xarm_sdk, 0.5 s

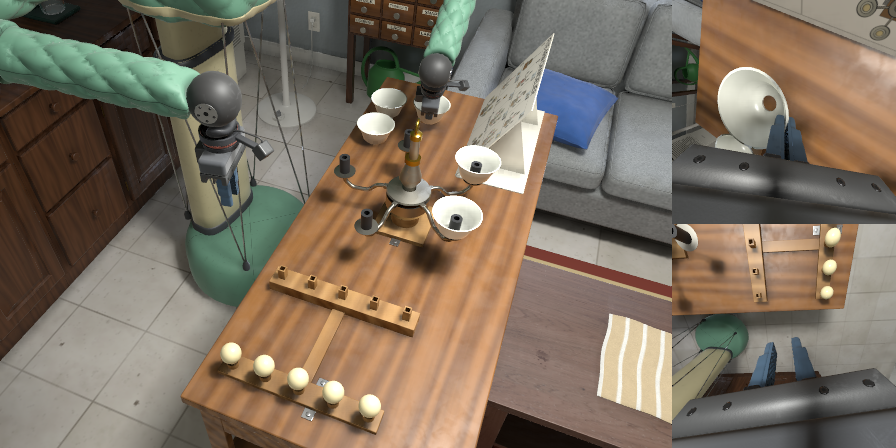R 550 -641 352, 0 0 -100, 34 -94 0, 22. L 619 157 82, -13 36 -92, 32 -87 -38, 2. Camera 1131 -1228 1101, -36 60 -72, 85 52 1
right.set_servo_cartesian([549.5, -640.9, 352.1, -179.8, 0.0, 20.0])
right.set_gripper_position(173)
left.set_servo_cartesian([619.3, 156.6, 82.0, -157.6, -0.2, 20.1])
left.set_gripper_position(18)

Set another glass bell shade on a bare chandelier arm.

right.set_servo_cartesian([550.1, -641.9, 351.2, -179.7, 0.0, 20.1])
left.set_servo_cartesian([631.7, 62.6, 160.8, -157.6, -0.2, 20.0])
left.set_gripper_position(2)
